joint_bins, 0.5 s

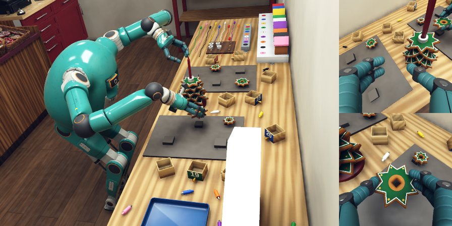R joints 75 79 -28 96 -87 59 -108, 655 -271 85, 56 47 -68, 72 -69 11, 57, tips 0 -38 146, 12 32 146, -12 39 147. L joints 123 59 -58 123 -116 86 -35, 543 22 193, 72 -27 -64, -51 -83 -22, 40, tips 0 29 145, 12 -28 146, -12 -28 147. Torso joints 348. Base. Camera 920 -1399 866, -27 79 -56, 96 23 -14

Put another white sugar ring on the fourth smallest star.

183 120 124 130 128 173 157 84 128 131 127 128 126 128 128 126 128 109 165 123 141 114 139 151 79 128 128 128 128 128 128 128 128 128 130 128 128 128
